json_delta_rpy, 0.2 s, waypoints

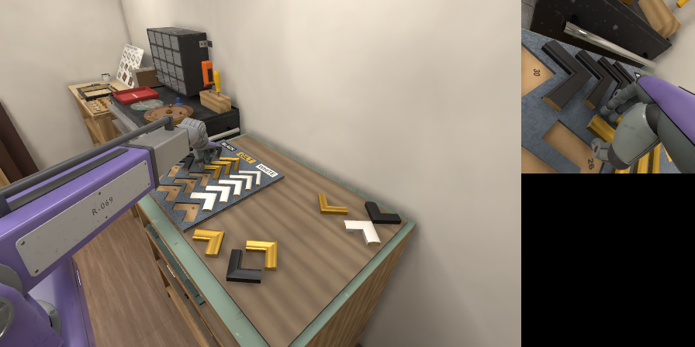R 596 492 43, 4 -2 -100, 60 80 0, 35, tips 15 21 121, 24 72 123, 6 71 123, -8 32 78, -19 33 70. Base. Camera 244 -320 590, 51 65 -57, 79 -61 1

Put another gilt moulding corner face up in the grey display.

{"arm": {"position": {"x": -1.5, "y": 1.1, "z": 19.8}, "thumb": {"thumb_x": 0.3, "thumb_y": 0.3, "thumb_z": 0.3}, "index": {"index_x": 0.1, "index_y": 0.5, "index_z": -0.4}, "middle": {"middle_x": 0.6, "middle_y": 1.6, "middle_z": -0.1}, "ring": {"ring_x": 0.0, "ring_y": -0.1, "ring_z": -0.3}, "little": {"little_x": 0.3, "little_y": 0.2, "little_z": 0.3}}, "base": {"forward": 0.1, "left": 0.0, "turn_left": 0.0}}
